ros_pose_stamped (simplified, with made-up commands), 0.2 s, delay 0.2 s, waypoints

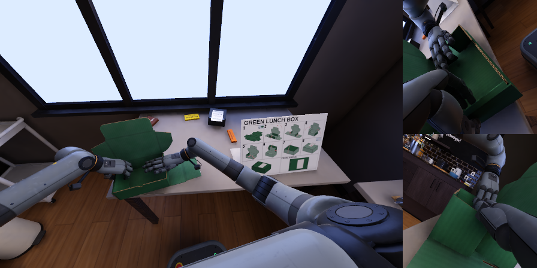R 496 81 791, -13 50 -85, 8 86 50, 26, tips 51 105 74, 33 142 96, 6 153 101, -22 143 99. L 504 278 834, 12 21 -97, -12 97 19, 25, tips 17 -28 121, 25 -67 123, 6 -71 123, -15 -75 121. Base. Head -14 46. Camera 123 -19 1428, 68 -17 -72, -25 -97 0
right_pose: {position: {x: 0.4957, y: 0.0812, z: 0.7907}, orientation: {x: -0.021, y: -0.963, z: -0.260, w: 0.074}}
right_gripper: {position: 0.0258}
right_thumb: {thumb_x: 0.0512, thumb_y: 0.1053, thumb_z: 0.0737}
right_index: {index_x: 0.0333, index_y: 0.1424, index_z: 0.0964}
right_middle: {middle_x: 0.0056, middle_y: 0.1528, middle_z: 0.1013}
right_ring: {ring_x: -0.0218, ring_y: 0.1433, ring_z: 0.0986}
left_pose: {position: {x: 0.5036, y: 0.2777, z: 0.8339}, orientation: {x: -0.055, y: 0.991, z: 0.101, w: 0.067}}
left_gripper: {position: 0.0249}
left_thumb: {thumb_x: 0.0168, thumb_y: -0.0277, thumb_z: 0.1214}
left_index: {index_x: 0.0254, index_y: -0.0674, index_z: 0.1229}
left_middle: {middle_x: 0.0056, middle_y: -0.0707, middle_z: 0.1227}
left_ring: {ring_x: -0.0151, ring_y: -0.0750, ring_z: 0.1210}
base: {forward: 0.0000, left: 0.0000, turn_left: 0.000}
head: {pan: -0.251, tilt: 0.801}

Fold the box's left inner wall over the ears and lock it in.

right_pose: {position: {x: 0.4933, y: 0.0784, z: 0.7737}, orientation: {x: -0.026, y: -0.962, z: -0.259, w: 0.082}}
right_gripper: {position: 0.0275}
right_thumb: {thumb_x: 0.0553, thumb_y: 0.1038, thumb_z: 0.0740}
right_index: {index_x: 0.0333, index_y: 0.1420, index_z: 0.0964}
right_middle: {middle_x: 0.0056, middle_y: 0.1530, middle_z: 0.1012}
right_ring: {ring_x: -0.0219, ring_y: 0.1452, ring_z: 0.0921}
left_pose: {position: {x: 0.5081, y: 0.2773, z: 0.8176}, orientation: {x: -0.059, y: 0.984, z: 0.136, w: 0.099}}
left_gripper: {position: 0.0000}
left_thumb: {thumb_x: 0.0184, thumb_y: -0.0435, thumb_z: 0.1184}
left_index: {index_x: 0.0248, index_y: -0.0603, index_z: 0.1228}
left_middle: {middle_x: 0.0056, middle_y: -0.0643, middle_z: 0.1223}
left_ring: {ring_x: -0.0138, ring_y: -0.0652, ring_z: 0.1210}
base: {forward: 0.0000, left: 0.0000, turn_left: -0.001}
head: {pan: -0.247, tilt: 0.802}
